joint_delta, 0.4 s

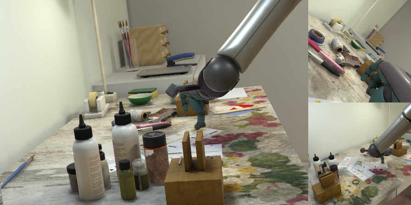R joints -64 73 21 68 71 -64 -53, 381 606 25, 45 7 -89, 85 26 45, 41, tips 15 9 117, 15 86 118, 6 43 75, -10 40 66, -21 39 60. Torso joints 645. Camera -756 688 300, 98 1 -19, -1 -99 -12

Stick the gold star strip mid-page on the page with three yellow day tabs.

R502497500501500501498500t500499500i500500500m500500500r499500500l500500500
